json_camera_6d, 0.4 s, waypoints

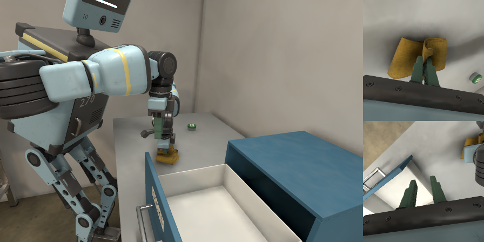R -72 36 600, -6 93 36, 5 -36 93, 28. L -76 138 888, -3 69 73, 8 -72 69, 6. Base. Camera 500, 5 -93 -37
{"right": {"position": [-0.072, 0.036, 0.600], "rotation": [-0.997, -0.077, 0.028, 0.054, -0.360, 0.932], "gripper": 0.028}, "left": {"position": [-0.076, 0.138, 0.888], "rotation": [-0.996, -0.080, 0.029, 0.079, -0.723, 0.686], "gripper": 0.006}, "base": [0.000, 0.000, 0.000]}

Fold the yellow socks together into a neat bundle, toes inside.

{"right": {"position": [-0.072, 0.037, 0.600], "rotation": [-0.997, -0.078, 0.028, 0.054, -0.360, 0.932], "gripper": 0.028}, "left": {"position": [-0.075, 0.135, 0.886], "rotation": [-0.996, -0.080, 0.030, 0.077, -0.695, 0.715], "gripper": 0.029}, "base": [0.000, 0.000, 0.000]}
